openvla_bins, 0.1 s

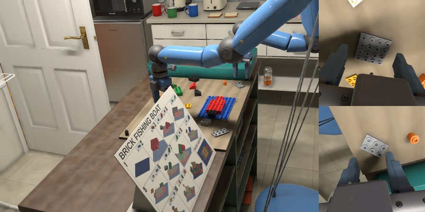R 392 -149 1759, 11 88 46, -87 -14 48, 46. L 17 -14 1588, 11 88 46, -62 -30 72, 78. Base. Camera 1657, -11 -88 -46

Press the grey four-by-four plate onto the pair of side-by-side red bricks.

130 129 130 128 128 128 124 130 130 131 128 131 130 210 128 128 128
